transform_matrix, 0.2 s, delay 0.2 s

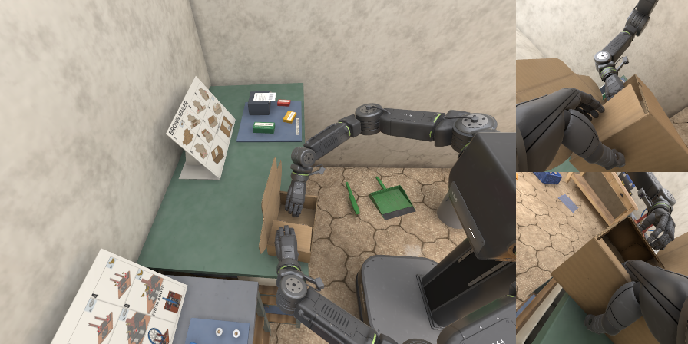R 569 -125 13, 15 4 -99, 7 100 5, 44, tips 12 13 104, 16 72 105, 3 66 105, -11 62 102, -23 62 92. L 590 50 81, 6 -56 -83, -9 82 -56, 64, tips 13 0 105, 18 -77 105, 3 -77 105, -10 -77 102, -22 -76 91. Base. Camera 577 416 844, 14 -65 -75, -99 -11 -10
right matrix: -0.987 0.066 0.149 0.569 0.072 0.997 0.039 -0.125 -0.146 0.050 -0.988 0.013; gripper: 0.044; thumb: 0.012 0.013 0.104; index: 0.016 0.072 0.105; middle: 0.003 0.066 0.105; ring: -0.011 0.062 0.102; little: -0.023 0.062 0.092
left matrix: -0.994 -0.088 0.064 0.590 -0.108 0.824 -0.557 0.050 -0.003 -0.560 -0.828 0.081; gripper: 0.064; thumb: 0.013 0.000 0.105; index: 0.018 -0.077 0.105; middle: 0.003 -0.077 0.105; ring: -0.010 -0.077 0.102; little: -0.022 -0.076 0.091
base: 0.000 0.000 0.000

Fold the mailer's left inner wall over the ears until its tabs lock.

right matrix: -0.988 0.065 0.140 0.569 0.068 0.998 0.011 -0.126 -0.139 0.020 -0.990 0.003; gripper: 0.042; thumb: 0.013 0.011 0.104; index: 0.017 0.066 0.105; ring: -0.011 0.061 0.102
left matrix: -0.998 -0.029 0.052 0.597 -0.046 0.929 -0.368 0.050 -0.038 -0.369 -0.929 0.072; gripper: 0.014; thumb: 0.016 -0.042 0.097; index: 0.017 -0.055 0.104; middle: 0.003 -0.065 0.104; ring: -0.010 -0.072 0.102; little: -0.024 -0.074 0.091
base: 0.000 0.000 0.001
